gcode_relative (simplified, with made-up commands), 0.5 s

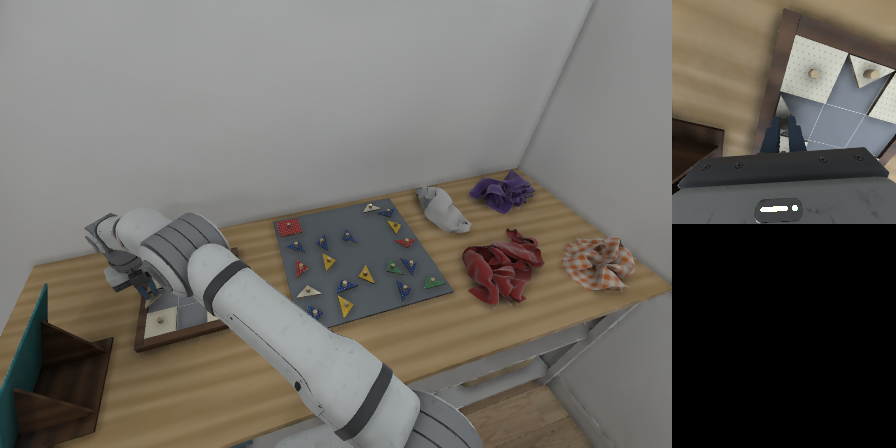R 624 456 859, 0 0 -100, 37 -93 1, 11. Base. Camera 3 126 1577, 70 -21 -68, -29 -96 0

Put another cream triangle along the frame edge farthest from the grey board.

G91 G1 X-0.8 Y0.5 Z-15.5 A0.0 B0.0 C0.5 S0.0
